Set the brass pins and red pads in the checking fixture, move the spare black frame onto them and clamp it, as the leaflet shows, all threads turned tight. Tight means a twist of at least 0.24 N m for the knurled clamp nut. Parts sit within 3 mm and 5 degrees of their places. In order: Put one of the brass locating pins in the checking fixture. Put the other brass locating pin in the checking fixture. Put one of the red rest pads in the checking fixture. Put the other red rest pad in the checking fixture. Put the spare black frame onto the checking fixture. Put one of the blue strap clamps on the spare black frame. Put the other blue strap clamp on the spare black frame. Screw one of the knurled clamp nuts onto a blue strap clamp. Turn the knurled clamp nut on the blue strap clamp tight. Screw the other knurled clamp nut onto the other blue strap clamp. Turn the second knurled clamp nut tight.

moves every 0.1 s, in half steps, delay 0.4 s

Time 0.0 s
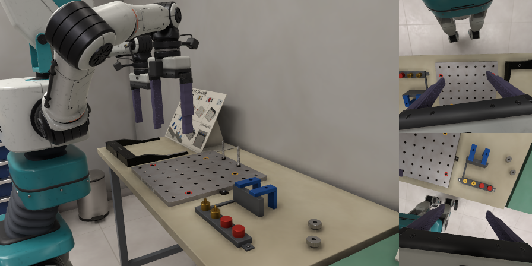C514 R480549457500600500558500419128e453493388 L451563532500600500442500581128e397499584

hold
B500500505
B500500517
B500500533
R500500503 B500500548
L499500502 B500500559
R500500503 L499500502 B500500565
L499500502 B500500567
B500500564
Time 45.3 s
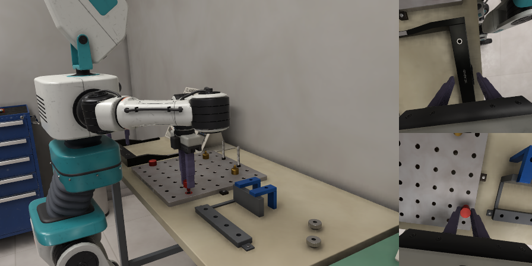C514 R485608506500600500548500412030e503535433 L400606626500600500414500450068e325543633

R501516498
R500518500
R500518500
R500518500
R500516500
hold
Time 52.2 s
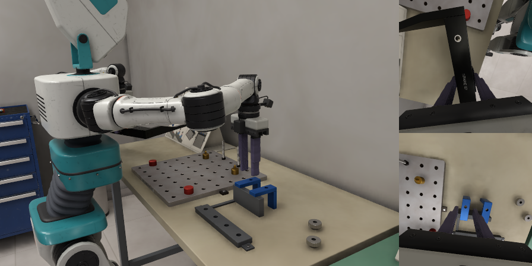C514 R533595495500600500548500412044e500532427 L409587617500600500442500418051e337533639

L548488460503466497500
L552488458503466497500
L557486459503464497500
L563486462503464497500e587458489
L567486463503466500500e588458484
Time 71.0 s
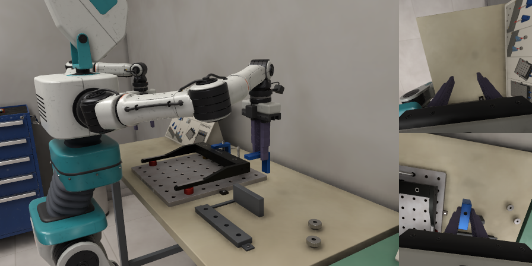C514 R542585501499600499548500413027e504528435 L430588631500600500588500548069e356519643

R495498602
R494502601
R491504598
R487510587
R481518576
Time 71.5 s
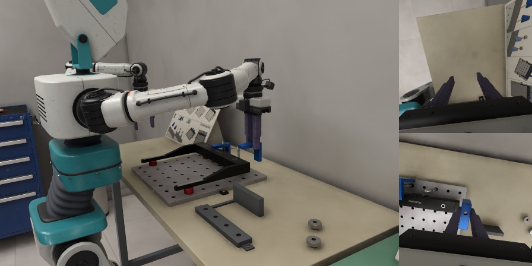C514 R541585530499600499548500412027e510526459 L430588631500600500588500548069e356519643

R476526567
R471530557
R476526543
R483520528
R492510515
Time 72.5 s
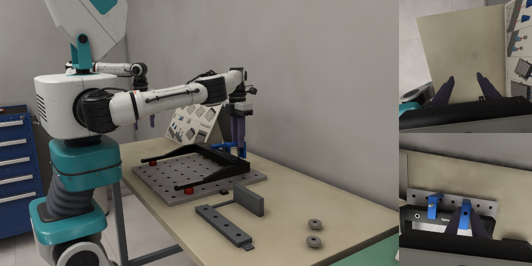C514 R532594563500600500548500413027e506530492 L430588631500600500588500548069e356519643

R500510500500502500500
R501520498
R500526497
R498528499
R500526500
R500522500
R500512500
R500504500
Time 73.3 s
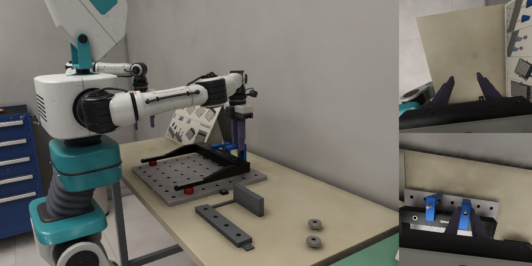C514 R532598563500600500548500412027e506531492 L430588631500600500588500548069e356519643

hold
hold
R500504500500500500517
hold
hold
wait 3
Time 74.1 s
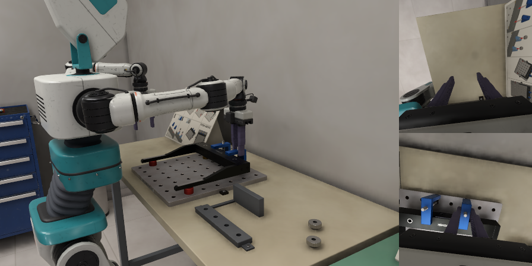C514 R532602563500600500548500412027e507534492 L430588631500600500588500548069e356519643

R500488500
R500472500
R502454491500502500506
R507438471500504500500
R513444442500506500500
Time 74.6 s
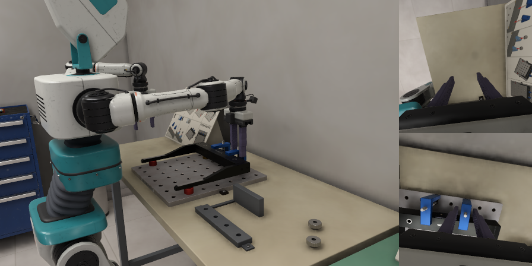C514 R532603563500600500548500412044e507534492 L430588631500600500588500548069e356519643

R518472415500510500500
R523494401499512502500
R523498398499512502500e508494406
R521498397500512500500
R521500397499512502500
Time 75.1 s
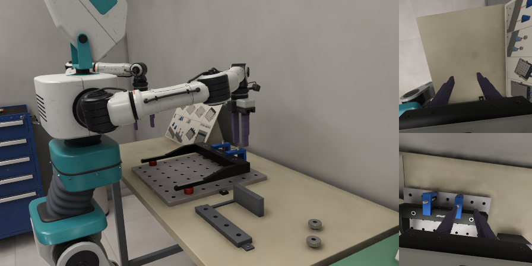C514 R534590554500600500544500410050e508528485 L430588631500600500588500548069e356519643

R521502397499512502500
R523500398499512502500
R523500398499512502500
R523500398500512500500
R523500398498512499500
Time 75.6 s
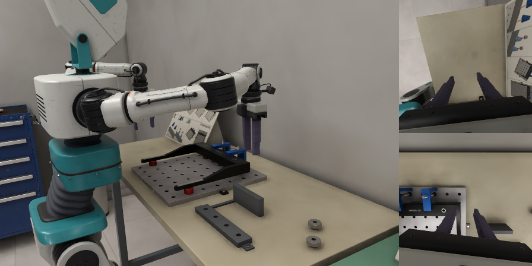C514 R540589525500600500534500406050e510527459 L430588631500600500588500548069e356519643

R521500397497512500500
R523500398499512502500
R523500398500512500500
R524500396500512500500
R523500398499512502500e470502455
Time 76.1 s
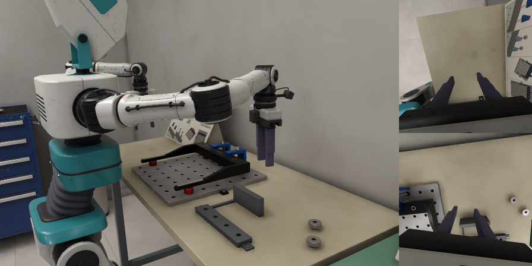C514 R547590496500600500522500403050e505530437 L430588631500600500588500548069e356519643

R521500397497512500500e472498462
R523500398498512499500
R523506401498512499500
R521516406497512500500
R517528417499510502500
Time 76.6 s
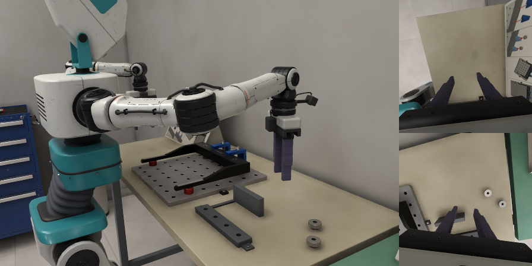C514 R553589468500600501511501401050e496532422 L430588631500600500588500548069e356518643

R517538429500508500500
R513548440498506499500
R512554447498506499500
R511550457
R506540468498504499500
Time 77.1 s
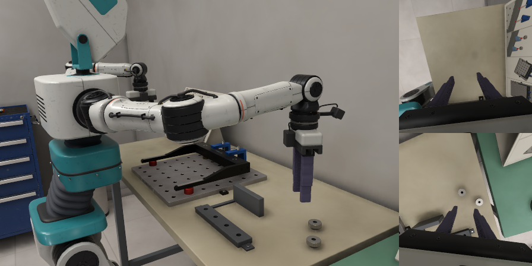C514 R559594442499600500500500400050e491534414 L430588631500600500588500548069e356519643

R503524481
R502510491
R501502498
hold
hold
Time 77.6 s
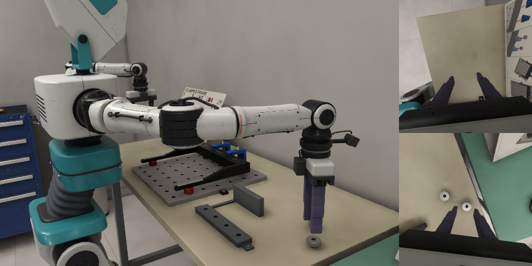C514 R561607430499600500496500400050e489537412 L430588631500600500588500548069e356519643

R502512501
R503526500
R503536500
R500538500
R500534500
R500526500
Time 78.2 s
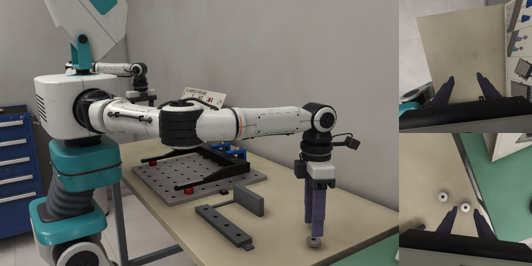C514 R562608430500600500496500400050e489537412 L430588631500600500588500548069e356519643

R500514500
hold
hold
R500500500501500498460
R500500500501500498460
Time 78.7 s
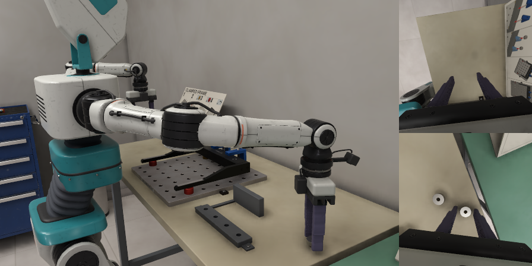C514 R562617430500600499496499400050e490539413 L430588631500600500588500548069e356519643

R500500500500500500460
hold
R500500500500500500467
hold
hold
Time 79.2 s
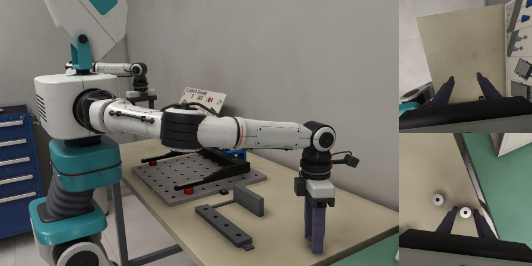C514 R562618430501600500496500400050e489539413 L430588631500600500588500548069e356519643

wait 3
R500482500
R500460500
R500434500
R500414503
R497404513
R493406526e506476508
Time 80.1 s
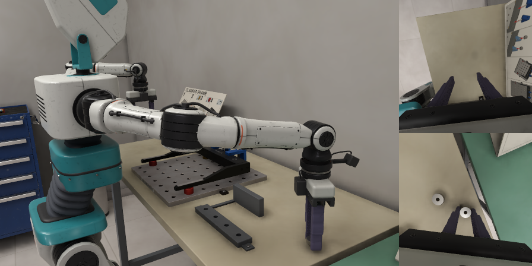C514 R562617430500600500496500400033e489539413 L430588631500600500588500548069e356519643

R485426553499492502500
R478452579499484502500
R474478594500480503500
R474494600502482501500
R473500601502482501500
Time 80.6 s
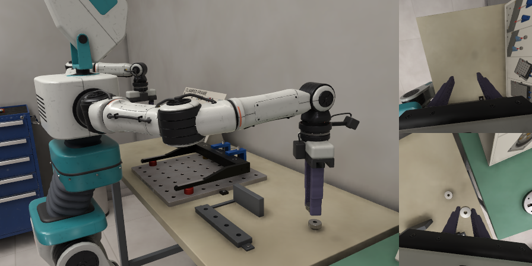C514 R562594433501600500496500400033e489535412 L430588631500600500588500548069e356519643

R473500601502482501500
R471500603502484501500
R473500601503484500500e525486535
R473500601501482498500
R473498601500482500500
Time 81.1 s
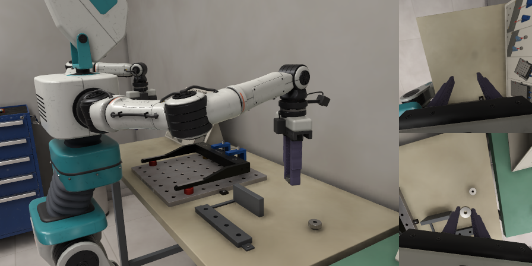C514 R555587458500600499512499401033e493532417 L430588631500600500588500548069e356519643

R473500601502482501500
R473500601502482501500
R471500600500484500500
R471498600500484500500
R473498601503482500500e522488569
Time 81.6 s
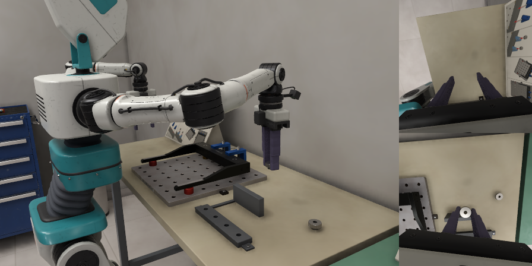C514 R547587486500600499529499404033e500530428 L430588631500600500588500548069e356519643

R474500600503482500500e518484574
R474500600500482500500e515490583
R473500601500482500500
R473498601501484498500
R473500598501484498500
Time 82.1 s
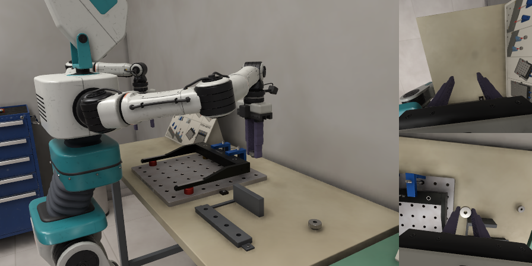C514 R539587514500600500544500410033e508528446 L430588631500600500588500548069e356519643

R474500600503482500500
R473500601503482500500
R473498601501482498500
R474500600501482498500
R475504592501484498500
